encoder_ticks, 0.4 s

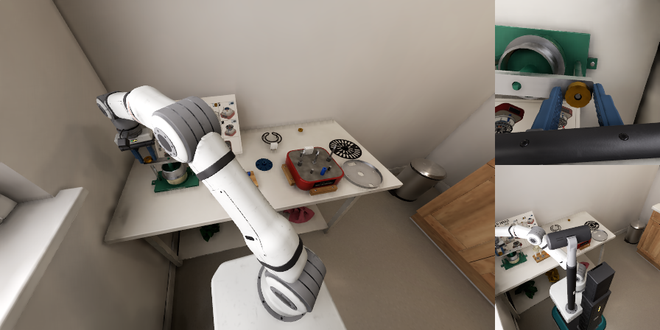R joints -39 38 67 0 75 -149, 563 404 150, 0 0 -100, -13 99 0, 37. Torso joints 395. Base. Head -14 46. Camera 2 131 608, 68 -17 -72, -24 -97 0
1606,2486,2808,2047,2899,354,37,395,0,0,2048,1890,2571

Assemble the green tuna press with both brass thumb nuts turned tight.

1606,2486,2808,2046,2899,343,18,395,0,0,2048,1890,2571
